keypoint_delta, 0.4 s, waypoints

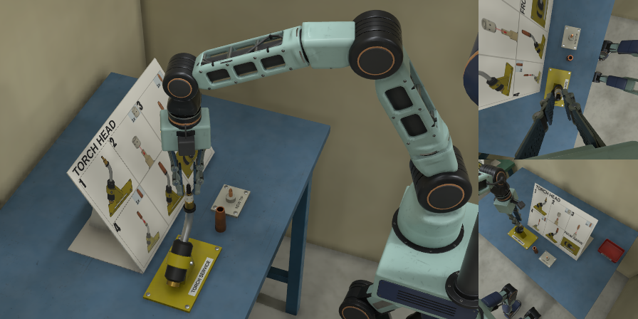R -101 1181 1155, 0 100 0, 100 0 9, 21. Camera 2217, 0 69 72, 100 0 0

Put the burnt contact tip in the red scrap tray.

R499501500515500533489499466
